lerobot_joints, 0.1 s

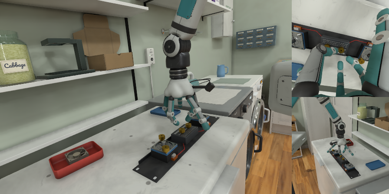R joints -28 32 118 0 29 -53, 462 218 83, 0 0 -100, 16 99 0, 33, tips 0 -23 145, 112 -36 130, 15 20 146, -15 21 145, -112 -37 130. Torso joints 772. Base. Camera -27 470 313, 94 -25 -24, -29 -95 -11
{"j1.pos": -28.3, "j2.pos": 32.1, "j3.pos": 118.3, "j4.pos": 0.0, "j5.pos": 29.4, "j6.pos": -52.6, "grip.pos": 21, "thumb_x.pos": 0.0, "thumb_y.pos": -23.2, "thumb_z.pos": 145.2, "index_x.pos": 111.8, "index_y.pos": -36.4, "index_z.pos": 129.7, "middle_x.pos": 14.5, "middle_y.pos": 20.3, "middle_z.pos": 145.8, "ring_x.pos": -15.2, "ring_y.pos": 20.9, "ring_z.pos": 145.5, "little_x.pos": -112.2, "little_y.pos": -36.5, "little_z.pos": 129.8, "t1.pos": 772.0, "forward.pos": 0.0, "left.pos": 0.0, "turn_left.pos": 0.0}

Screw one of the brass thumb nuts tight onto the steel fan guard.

{"j1.pos": -28.6, "j2.pos": 32.6, "j3.pos": 118.2, "j4.pos": -0.1, "j5.pos": 29.1, "j6.pos": -51.2, "grip.pos": 19, "thumb_x.pos": 0.0, "thumb_y.pos": -23.1, "thumb_z.pos": 146.8, "index_x.pos": 112.7, "index_y.pos": -36.0, "index_z.pos": 128.8, "middle_x.pos": 12.5, "middle_y.pos": 18.3, "middle_z.pos": 146.8, "ring_x.pos": -14.2, "ring_y.pos": 18.9, "ring_z.pos": 146.5, "little_x.pos": -112.9, "little_y.pos": -36.6, "little_z.pos": 128.2, "t1.pos": 772.0, "forward.pos": 0.0, "left.pos": 0.0, "turn_left.pos": 0.0}
